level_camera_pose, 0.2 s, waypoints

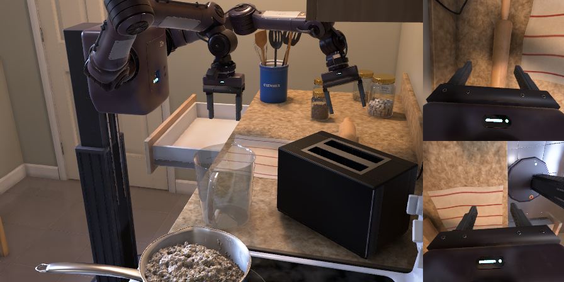R 22 462 1257, 0 100 0, -96 0 29, 70. L 413 496 1387, 18 90 -40, -92 30 24, 90. Base. Camera 1559, -1 40 92, 100 4 0
R505616564500600500404500529070 L603624597518590460408530524090 B500500500

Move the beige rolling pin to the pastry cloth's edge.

R505615564 L604631597517590461407528524087
